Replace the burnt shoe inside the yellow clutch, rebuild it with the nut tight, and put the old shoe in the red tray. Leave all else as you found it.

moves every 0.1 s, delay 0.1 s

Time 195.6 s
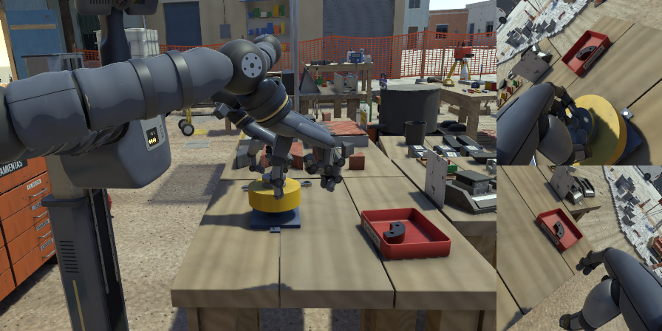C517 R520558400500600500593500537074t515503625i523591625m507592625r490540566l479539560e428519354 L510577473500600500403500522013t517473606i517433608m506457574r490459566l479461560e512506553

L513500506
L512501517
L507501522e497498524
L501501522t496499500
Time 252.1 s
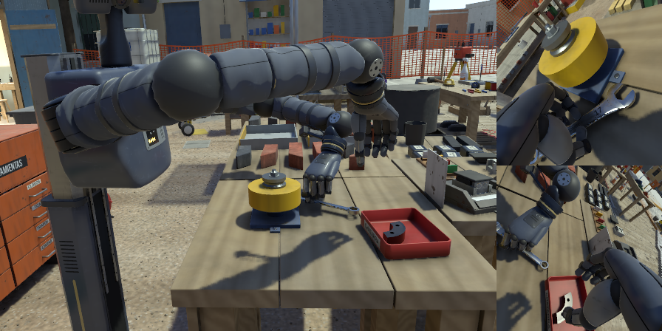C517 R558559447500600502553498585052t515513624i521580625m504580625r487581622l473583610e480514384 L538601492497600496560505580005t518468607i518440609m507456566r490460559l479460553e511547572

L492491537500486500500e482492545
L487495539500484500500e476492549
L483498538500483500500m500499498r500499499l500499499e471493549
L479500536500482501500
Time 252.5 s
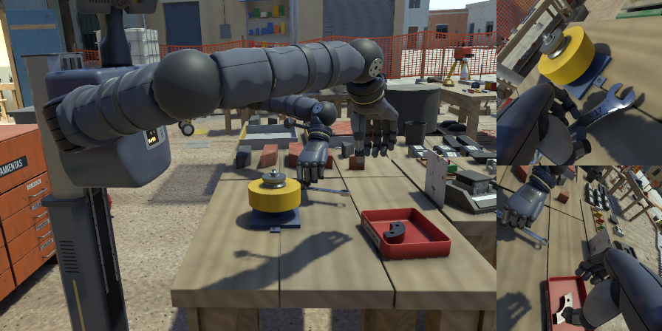C517 R558559447500600501553498585052t515513624i521580625m504580625r487581622l473583610e480514384 L533598510499600495539505592005t518468607i518440609m507456563r490459557l478459552e500543596

L477500535500482501500
L475500534500482500500r499499499
L472500531500482500500
L472502529500482500500
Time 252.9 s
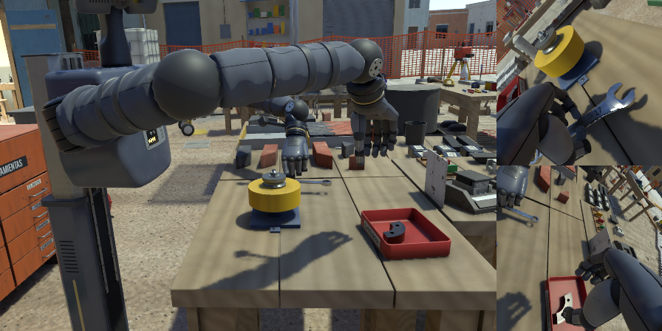C517 R558559447500600501553499585052t515513624i521580625m504580625r487581622l473583610e480514384 L522598524500600495512505599006t518468607i518440609m507455562r490458556l478458551e482540613

L474505526500483501500
L482510519500489501500
L492515510500495500500
L498515504500498500500
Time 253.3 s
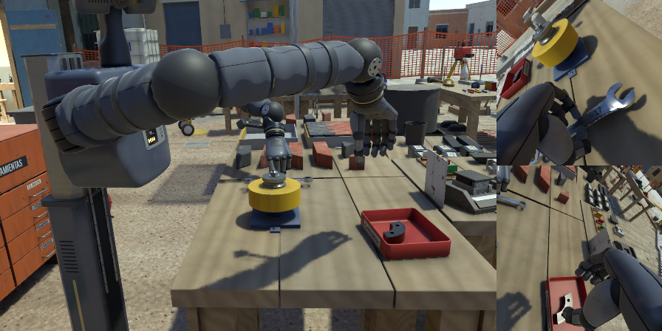C517 R558558447501600501553498585052t515513624i521580625m504580625r487581622l473583610e480514384 L513602532500600495494505600006t518469607i518440609m507455562r490458556l478458551e469539621

L499512502
L500506501
hold
L500501500
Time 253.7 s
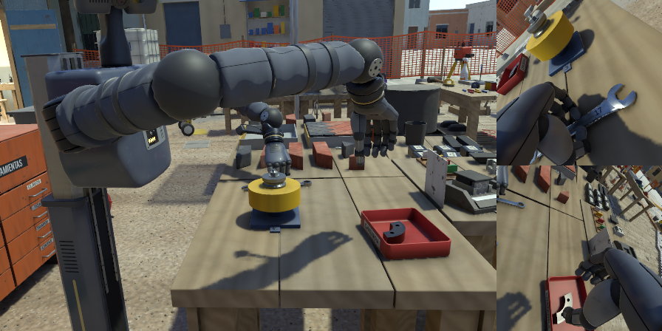C517 R558558447501600501553499585052t515513624i521580625m504580625r487581622l473583610e480514384 L513606533500600494493506600006t518468607i518440609m507455562r490458556l478458551e468540621

hold
L500501500500499500500t500494497i502507496
Lt500498499i501502499
Lt500501500i500499500
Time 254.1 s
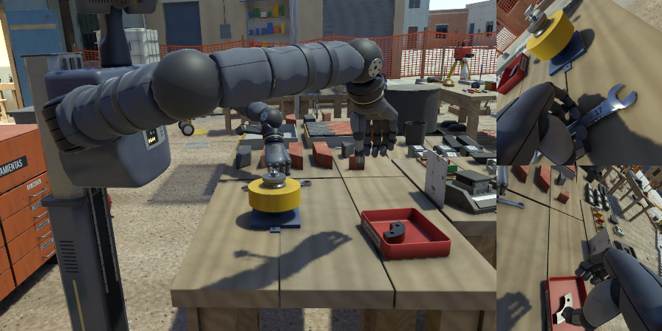C517 R558558447501600501553498585052t515513624i521580625m504580625r487581622l473583610e480514384 L513606533501600495492506600006t518468607i519440609m507455562r490458556l478458551e468540621

Lt500503501i499498500
Lt500504501i499496500
Lt500505501i499494500m500500501r500500501
Lt499507500i499491499m500501505r500502503l500500503
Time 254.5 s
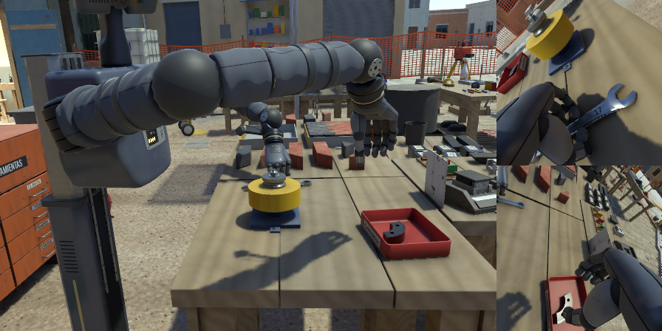C517 R558559447501600501553499585052t515513624i521580625m504580625r487581622l473583610e480514384 L513606533500600495492505600011t518472608i518437609m507455562r490458556l478458551e468540621

Lt499505500m500502507r500502506l500501504
Lt499502499m500501507r500501504l501502506
Li500499500m500500506
Lm500499504r500500502l500500502
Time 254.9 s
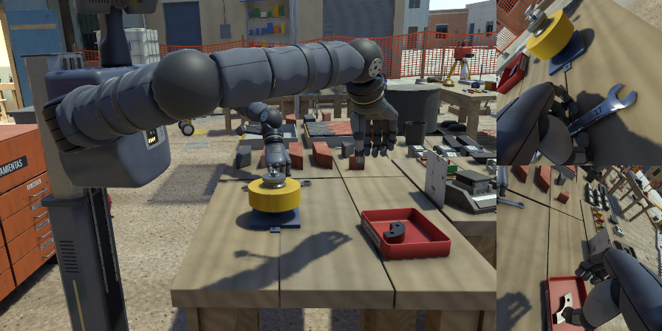C517 R558558447501600501553499585052t515513624i521580625m504580625r487581622l473583610e480514384 L513606533500600494492506600019t517477607i517429608m507457570r490459561l478460557e468540621

Li500501500m500499503l500500502
L500500500500499500500r500500502
Lr500500502
L500497500500501500500r500500502
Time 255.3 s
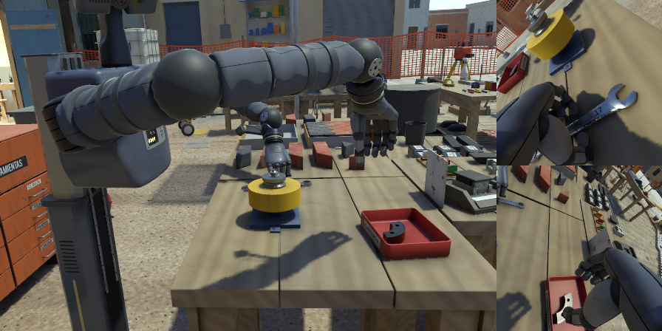C517 R558558447501600501553499585052t515513624i521580625m504580625r487581622l473583610e480514384 L513606533500600494492506599019t517477607i517430608m507456574r490460564l478460559e468540621

L500485500r500500502
L500471500
L499459500
L499450500e497487502
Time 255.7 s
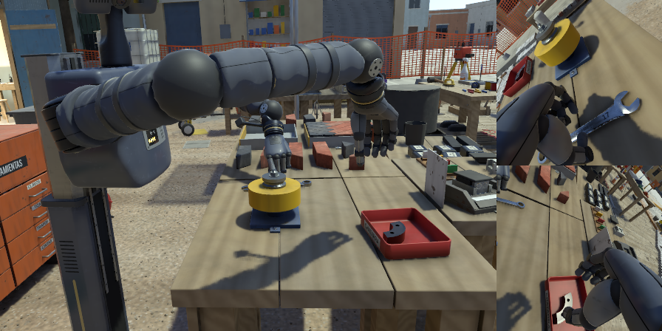C517 R558559447501600501553499585052t515513624i521580625m504580625r487581622l473583610e480514384 L513595533501600494493506600019t517477607i517430608m507456574r490460566l478460559e466537622

L500448500e499486501
L500451500
L500461500
L500473500
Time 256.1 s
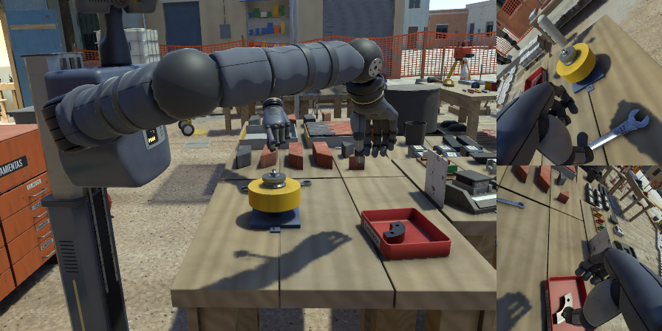C517 R558559447501600501553499585052t515513624i521580625m504580625r487581622l473583610e480514384 L513574533501600495493506600019t517477607i517430608m507456574r490460566l478460559e466532623

L500486499
L500496499
hold
hold
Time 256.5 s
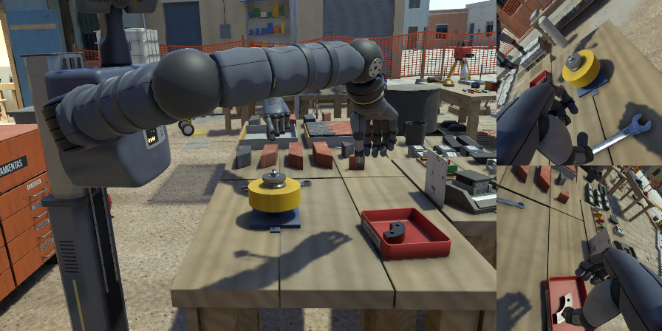C517 R558559447501600501553499585052t515513624i521580625m504580625r487581622l473583610e480514384 L513570533500600494493506600019t517477607i517430608m507456574r490460566l478460559e466532622

hold
hold
hold
hold
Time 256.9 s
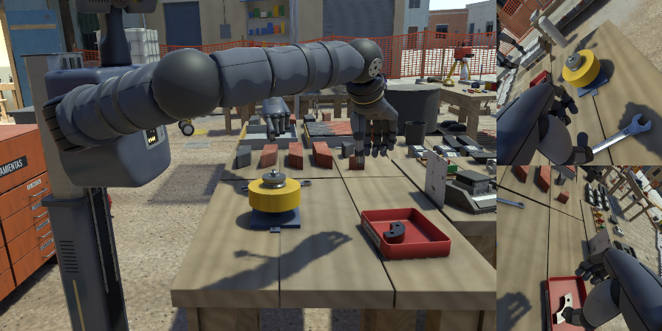C517 R558558447501600501553499585052t515513624i521580625m504580625r487581622l473583610e480514384 L513570533500600494493506600019t517477607i517430608m507456574r490460566l478460559e467532622

hold
hold
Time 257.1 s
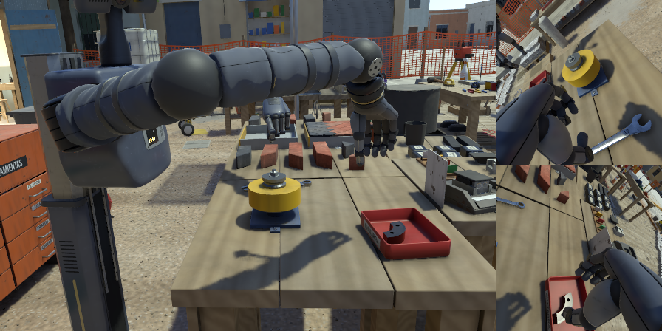C517 R558558447501600501553499585052t515513624i521580625m504580625r487581622l473583610e480514384 L513570533500600494493506600019t517477607i517430608m507456574r490460566l478460559e467532622

L500500500
hold
hold
hold
L500500500
done
